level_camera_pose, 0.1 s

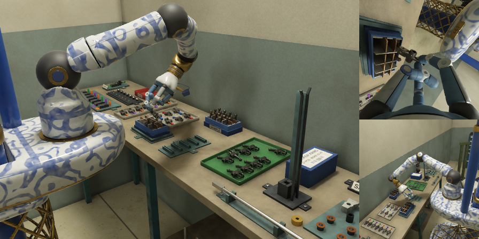R -124 412 1169, -58 70 -41, -65 -70 -29, 14, tips 0 28 100, 8 2 143, -8 2 143. Base. Camera 539, -1 37 93, 100 4 0
R469603542442570459435430471014t500500500i500500500m500500500 B500500500

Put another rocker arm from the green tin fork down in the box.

R462602550433562458454422458000i490499495m510499495
